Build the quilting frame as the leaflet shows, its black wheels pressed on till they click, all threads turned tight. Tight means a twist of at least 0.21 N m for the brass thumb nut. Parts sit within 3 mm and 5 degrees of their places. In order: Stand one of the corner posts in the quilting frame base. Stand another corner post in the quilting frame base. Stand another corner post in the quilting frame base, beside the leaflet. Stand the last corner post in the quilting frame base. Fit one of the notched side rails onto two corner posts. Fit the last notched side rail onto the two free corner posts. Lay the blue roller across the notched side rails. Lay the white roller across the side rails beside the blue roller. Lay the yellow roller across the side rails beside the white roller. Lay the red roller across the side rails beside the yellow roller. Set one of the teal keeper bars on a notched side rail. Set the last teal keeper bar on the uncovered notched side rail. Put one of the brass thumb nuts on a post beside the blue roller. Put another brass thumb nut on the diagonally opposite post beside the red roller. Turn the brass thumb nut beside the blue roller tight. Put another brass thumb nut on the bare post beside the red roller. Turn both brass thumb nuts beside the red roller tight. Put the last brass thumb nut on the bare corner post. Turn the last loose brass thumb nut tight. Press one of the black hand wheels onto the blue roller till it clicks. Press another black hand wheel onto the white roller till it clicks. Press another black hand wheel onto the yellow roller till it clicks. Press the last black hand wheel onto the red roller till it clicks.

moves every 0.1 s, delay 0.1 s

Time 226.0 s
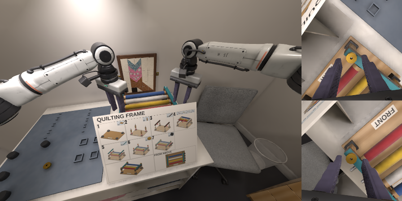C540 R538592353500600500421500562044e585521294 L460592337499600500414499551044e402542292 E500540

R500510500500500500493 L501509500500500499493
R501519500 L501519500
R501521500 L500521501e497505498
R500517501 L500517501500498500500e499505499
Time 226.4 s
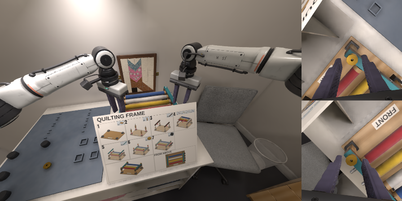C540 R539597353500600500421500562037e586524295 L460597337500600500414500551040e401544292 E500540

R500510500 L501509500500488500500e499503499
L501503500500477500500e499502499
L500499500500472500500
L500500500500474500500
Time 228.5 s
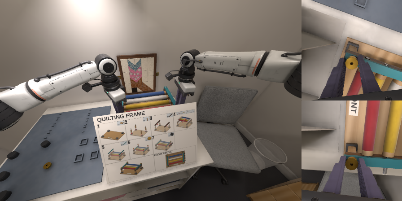C540 R539601353500600500506500600027e585522295 L460601337500600500452500588027e401545292 E500540

R500501500500550500500 L500502500500551500500
R500501500500551501500 L500502500500550500500
R500501500500551501500e498494499 L500502500500550500500e500497498
R500501500499550500500 L500502500500551500500
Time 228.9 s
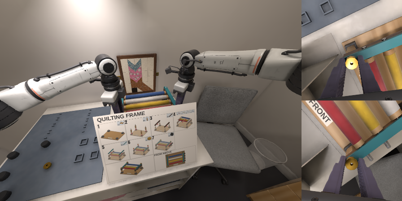C540 R539601353500600500573500568027e584520295 L460601337500600500525500597027e401544292 E500540

R499501500499550500500 L500502500500551500500
R499501500500550500500 L500502500500550500500
R500501500500550500500 L500502500500550500500
R500501500500551501500e497493499 L500502500500550499500e499497498
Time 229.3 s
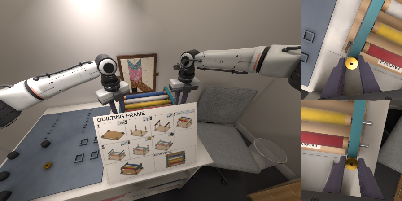C540 R539601353500600500600500500027e583518294 L460601337500600500585500553027e401544292 E500540

R500501500500551501500 L500502500500550499500
R499501500500550500500 L501502500500551500500
R499501500500550500500 L501502500500551500500
R500501501500550500500 L501502500500550499500
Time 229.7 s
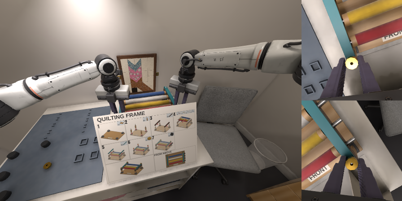C540 R539601353500600500573500431027e581515294 L460601337499600500598501480027e401543292 E500540

R500501501500547501510e499499500 L500502500500547499510
R500501500500530501500 L500502500500530500500
hold
hold
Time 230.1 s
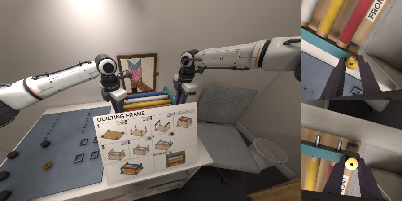C540 R539600353500600500526500404027e581514294 L460601337499600500574501432037e401543292 E500540

L500500500500500499500
R500500501
R500500501500500500500
hold
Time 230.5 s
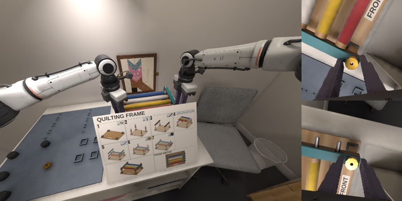C540 R539601353500600500527500404037e581514294 L460601337500600500573500432037e401543292 E500540

hold
hold
hold
R500500500500477500500 L500500501500477500500e500498500
R500500500500455500500 L500500500500454500500
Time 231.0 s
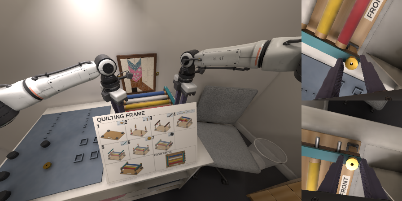C540 R538601353500600500539500408037e581515294 L460601337500600500582500443037e401543292 E500540

R500500500500447500500 L501499500500445500500
R500500500500446500500 L501500500500445500500e500499500
R500500500500445500500 L500500500500445500500
R500500500500446500500 L499500500500445500500
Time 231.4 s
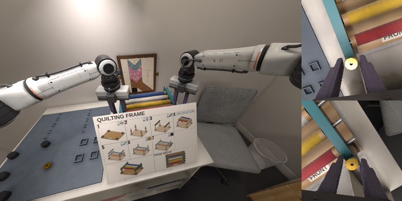C540 R538601353500600500594500465037e583518294 L460601337500600500598500521037e401543292 E500540

R500500500500446500500 L500500500500445500500
R500500500500446500500 L500500500499445500500
R500500500500446501500 L500500500499444500500e500499500
R500500500500446501500 L500500500500444500500
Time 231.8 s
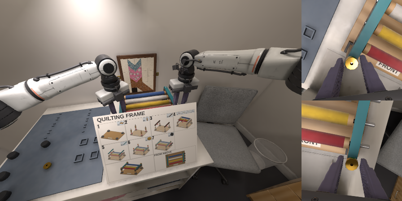C540 R538601353500600499590500543037e584521295 L460601337500600500550500586037e401544292 E500540

R500500500501446500500 L500500500500445500500
R500500500501446500500 L500500500500445500500
R500500500500446500500e501502500 L500500500500445500500
R500500500500446500500 L500500500500445500500
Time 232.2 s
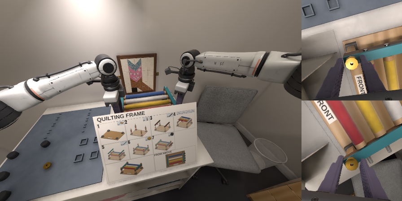C540 R539601353500600500531500595037e585523295 L460601337500600500470500596037e401545292 E500540

R500499500500446500500 L500500500500445500500e500500500
R500500500500446500500 L500500500500445500500
R500500500500446500500 L500499500500445500500
R500501500500445500500 L500500500500445500500
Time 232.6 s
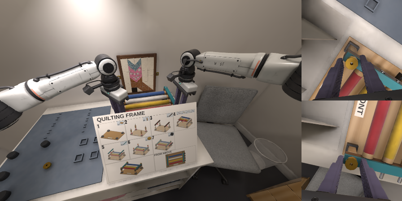C540 R538600353500600500452500588037e586525295 L460600337500600500410500543037e401545292 E500540

R500500500500445500500 L500500500500445499500e500501500
R500500500500446500500 L500500500500444499500
R500500500500446500500 L500500500499444500500
R500500500500446500500e500500500 L500501500499445500500
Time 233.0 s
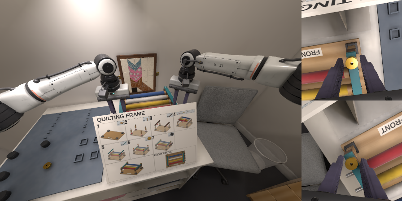C540 R538601353499600500403500525037e587528295 L460601337500600500408500462037e402547292 E500540

R500500500500446500500 L500500500500445500500
R500499500500450500500 L500499500500445500500e500500500
R500500500500468500500 L500500500500445500500
L500500500500445500500
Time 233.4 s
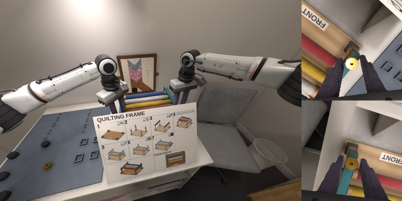C540 R539601353499600499409499459037e586528295 L460601337500600500465500406037e402547292 E500540

L500500499500445500500
L500500500500448500500e500500500
L500500500500468500500
L500500500500489500500
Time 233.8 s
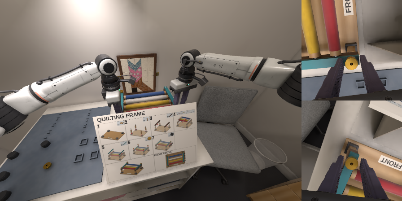C540 R539601353500600499409499458037e586528295 L460601337500600500533500406037e402548292 E500540

L500500500
R500500500501500500463 L500500500500500500463
hold
R500500500500500500500 L500500500
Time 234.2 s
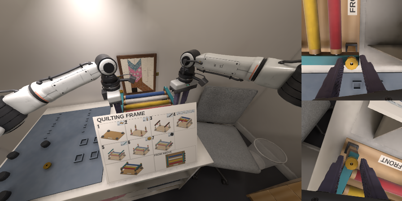C540 R538601353500600500409500458035e587528295 L460601337500600500534500406037e402548292 E500540

hold
hold
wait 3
R500500500500523500500 L500500500501523500500
R500500500500546500500 L500501500501546500500
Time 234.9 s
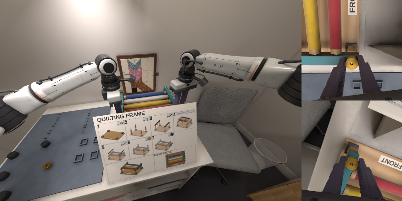C540 R538601353500600500408500461027e587528295 L460601337500600500530500405027e402548292 E500540

R500501500500554500500 L500501500500554500500
R500501500499555500500 L500501501500555500500
R500501500499555500500e497494500 L500501501500556500500
R500501500500555500500 L500502500500555500500
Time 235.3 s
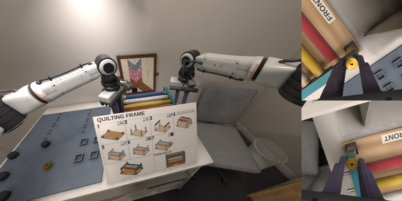C540 R539601353500600500408500540027e586527295 L460601337500600500452500412027e402548292 E500540

R500501500500555500500 L500502500500555499500e497495499
R500501500500556500500 L500502500500555499500
R500501500500556500500 L501502500500555500500
R500501500500555500500 L501502500500556500500
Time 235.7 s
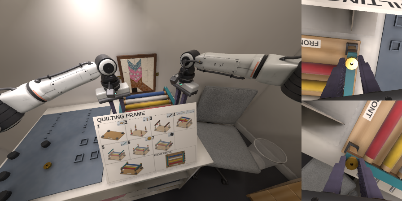C540 R539601353500600500468500595027e586525295 L460601337500600500403500476027e402546292 E500540

R500501500499555500500 L501502500500556499500
R500501500499555500500 L500502500500555499500
R500501500500555500500e498493499 L501502500500555499500e498496499
R500501500500555500500 L501502500500556500500
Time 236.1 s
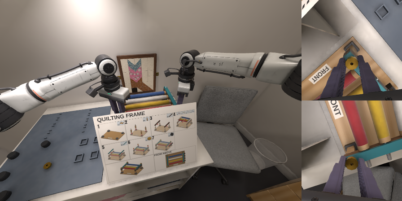C540 R539601353500600500548500588027e585523295 L460601337500600500417500555027e401545292 E500540

R500501500500555500500 L501502500500556500500
R500501500500556500500 L501502500500555500500
R499501500500556501500 L501502500500555500500
R500501500500555501500e497493500 L501502500500555500500
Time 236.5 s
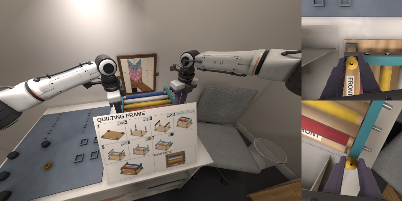C540 R539601353500600500597500524027e584521295 L460601337500600501484499599027e401545292 E500540

R499501500500555500500 L500502500500556500500
R499501501500555500500 L500502499500556500500e499495500
R500501501500555500500 L500502499500555500500
R500501500500555501500 L501502500500555500500
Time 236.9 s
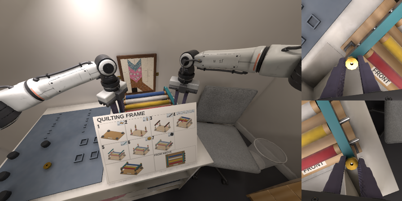C540 R539601353500600500583500445027e583518295 L460601337500600501563499578027e401543292 E500540

R500501500500555500500 L500502500499555500500
R500501501500555500500 L500502500500556500500
R500501501500556500500e494491499 L500502500500556500500
R500501500500556500500 L500502500500555500500
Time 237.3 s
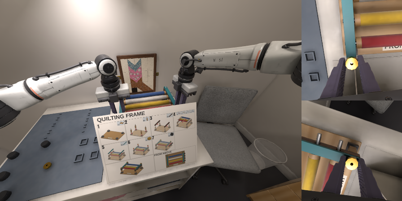C540 R539601353500600500516500401027e581515294 L460601337500600500600500506027e401544292 E500540

R500501500500555500500 L500502500500555500500e501497501
R500501500500551500510 L500502500500551500510
R500501500500532500500 L500502500500532500500
R500501500500512500500 L500502500500512500500
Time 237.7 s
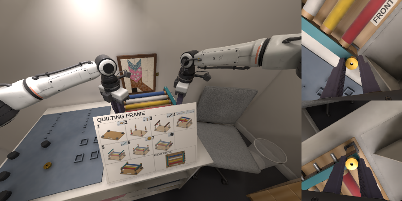C540 R539601353500600500443500418027e579512294 L460601337500600500577500436027e401543292 E500540

hold
R500500501
hold
L500499500
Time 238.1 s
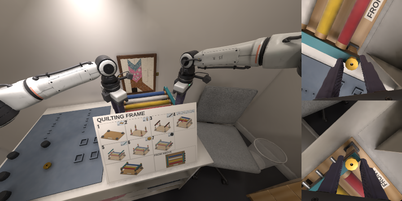C540 R539601353500600500439500421037e579512293 L460602337500600500574500432037e401543292 E500540

hold
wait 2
R500500500500477500500 L500500500500477500500
R500500500500454500500 L500500500500454500500
R500500500500445500500 L500500500500446500500e500500500
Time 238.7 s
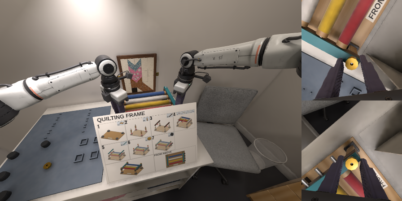C540 R538601353500600500459500409037e580514294 L460601337500600500587500451037e401544292 E500540

R500500500500445500500 L500500500500445500500
R500500500500445500500 L500500500500444500500
R500500500500445500500 L500500500500445500500
R500500500500445500500 L500500500500445500500e501499501
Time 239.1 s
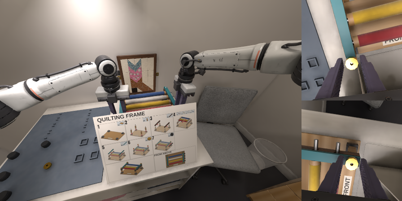C540 R538602353500600500539500408037e582517294 L460602337500600500595500531037e401545292 E500540

R500500500501445500500e503504500 L500500500500445500500
R500500500501445500500 L500500500500445500500
R500499500500445500500 L500500499500445500500
R500501500500445500500 L500501499499445500500
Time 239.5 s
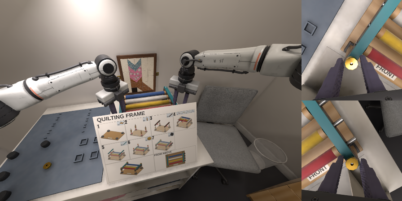C540 R538601353500600500594500467037e584519295 L460601337500600501541499591037e401544292 E500540

R500500501500445500500 L500500500499445500500
R500500500500445500500 L500499500500445500500e500500500
R500500500500445500500 L500500500500444500500
R500500499500445500500 L500500500500444500500
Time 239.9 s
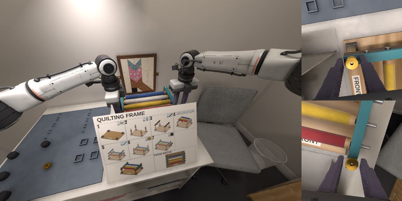C540 R539601353500600500588500547037e585522295 L460601337500600500461500592037e401545292 E500540

R500500500500446500500e501502500 L500500500500445500500
R500500500500446500500 L500500500500445500500
R500499500500445500500 L500500500500445500500e500499500
R500500500500445500500 L500500500500445500500
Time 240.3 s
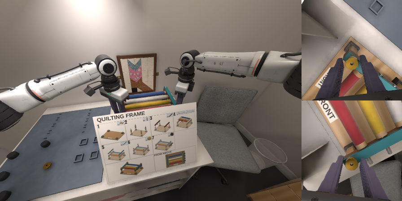C540 R538601353500600500526500597037e586524295 L460601337500600500406500533037e402546292 E500540

R500500500500445500500 L500500500500445500500
R500501500500445500500 L500500500500445499500
R500500500500445500500 L500500500500445499500
R500500500500445500500 L500500500500445500500e500500500
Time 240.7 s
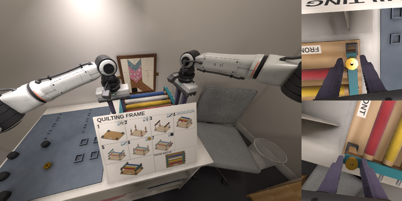C540 R538601353500600500446500584037e586526295 L460601337500600500412500453037e401548291 E500540

R500500500500445500500 L501500500500445500500
R501500500500445500500 L500500500500445500500
R500499500500445500500e499501501 L500500500500445500500
R500500500500445500500 L500500500500444500500
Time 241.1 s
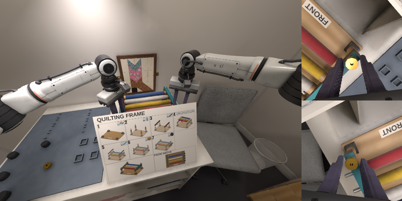C540 R539601353499600500402499518037e587528295 L460601337500600500475500403037e402548292 E500540

R500500500500449500500 L500500500500448499500e500501500
R500500500500468500500 L500500500500468499500
R500500500500488500500 L499499500500489500500
hold
